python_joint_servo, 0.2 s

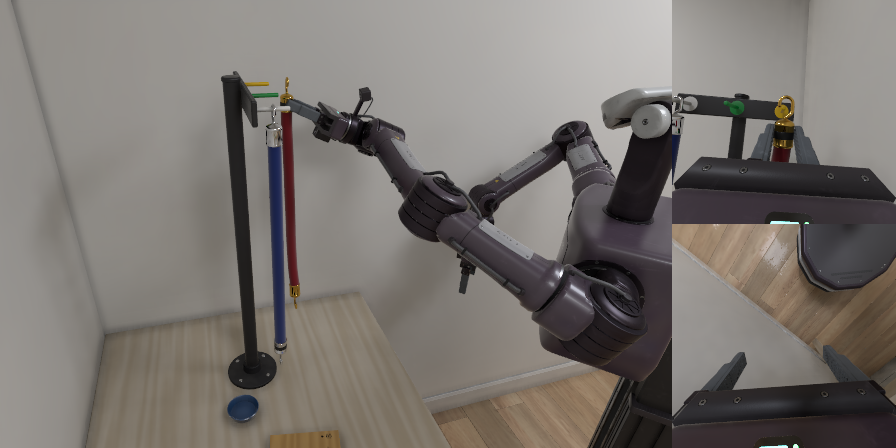R joints -44 111 11 119 -53 -2 128, 351 -373 66, 0 0 -100, 0 100 0, 110. L joints 112 -1 -100 53 -25 -94 -72, 729 61 657, 66 62 42, 68 -73 0, 28. Torso joints 677. Base. Camera 186 881 902, 40 -78 -48, -88 -47 3
right.servo_j([-0.768, 1.937, 0.201, 2.073, -0.920, -0.038, 2.239])
right.gripper.move(0.110)
left.servo_j([1.948, -0.018, -1.750, 0.931, -0.428, -1.647, -1.265])
left.gripper.move(0.028)
torso.move(0.677)
base.move(0.000, 0.000, 0.000)

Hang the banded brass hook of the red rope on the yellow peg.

left.servo_j([1.949, -0.017, -1.752, 0.932, -0.428, -1.647, -1.264])
left.gripper.move(0.000)
